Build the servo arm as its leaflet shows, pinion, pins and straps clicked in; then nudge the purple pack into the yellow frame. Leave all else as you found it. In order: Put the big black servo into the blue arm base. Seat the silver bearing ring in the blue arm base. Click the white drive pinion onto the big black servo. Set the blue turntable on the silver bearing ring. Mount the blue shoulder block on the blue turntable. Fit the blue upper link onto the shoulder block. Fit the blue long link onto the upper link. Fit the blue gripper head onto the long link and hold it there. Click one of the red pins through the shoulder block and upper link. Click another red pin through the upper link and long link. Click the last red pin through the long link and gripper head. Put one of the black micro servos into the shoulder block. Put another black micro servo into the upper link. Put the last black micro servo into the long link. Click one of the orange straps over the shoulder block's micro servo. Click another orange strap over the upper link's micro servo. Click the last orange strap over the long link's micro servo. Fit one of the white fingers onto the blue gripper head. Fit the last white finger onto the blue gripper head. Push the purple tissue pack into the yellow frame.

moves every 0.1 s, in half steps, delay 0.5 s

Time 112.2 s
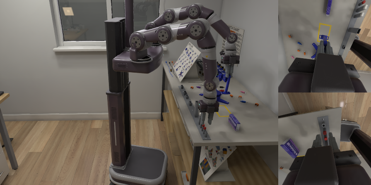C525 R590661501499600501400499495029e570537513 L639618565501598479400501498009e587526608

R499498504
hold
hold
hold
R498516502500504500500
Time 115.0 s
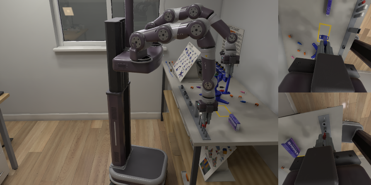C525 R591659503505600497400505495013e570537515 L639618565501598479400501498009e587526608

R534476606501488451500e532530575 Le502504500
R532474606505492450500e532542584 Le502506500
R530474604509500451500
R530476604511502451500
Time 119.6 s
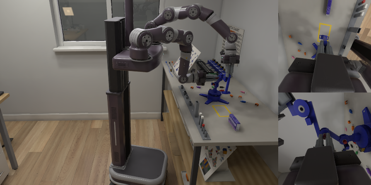C525 R633632597600501501499600505013e570563595 L639618566501598479400501499009e587526608

R510498500 L494500499
R508498500
R502498502
R498498500
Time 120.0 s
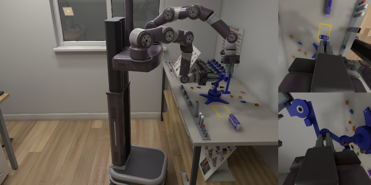C525 R635632597600501501499600504013e571563594 L639618566501598479400501499009e587526608

R494498501
R492498501
hold
L498498500
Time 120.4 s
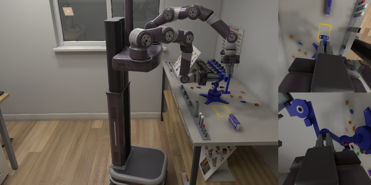C525 R635632597600501501499600504013e571563594 L639618566501598479400501499009e587526608

hold
hold
R498496498500500498513
hold
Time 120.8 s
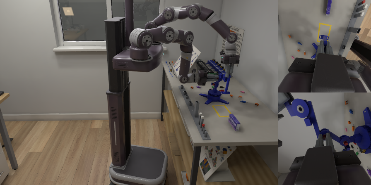C525 R634632597600501501499600505013e571563595 L639618566501598479400500498009e587526608

hold
hold
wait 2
R474500501
R450502493499500506503
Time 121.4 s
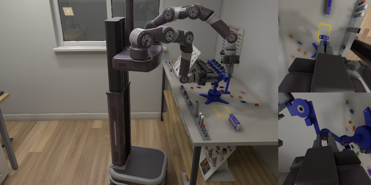C525 R634632597600501501499600504026e571563595 L639618566501598479400501498009e587526608

R453510464494498521500
R465520431489496539500
R468526406486496547500
R466528396484496548500
R462526395483498548500
R458526396483498550500
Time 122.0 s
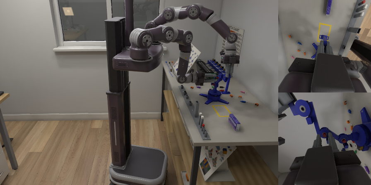C525 R629632596600503501497600504029e569562596 L639618566501598479400500498009e587526608

R456524396485496550500
R454522395487496549500
R454522393485500552500
R454522393483504552500
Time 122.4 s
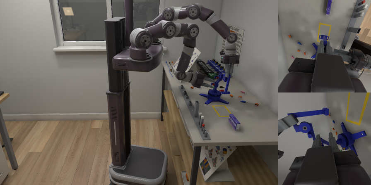C525 R621637578594535503466594494029e576550582 L639618566501598479400501498009e587526608

R454520395488508553500
R452518393494512554500
R450518395500514553500
R453518401505512548500
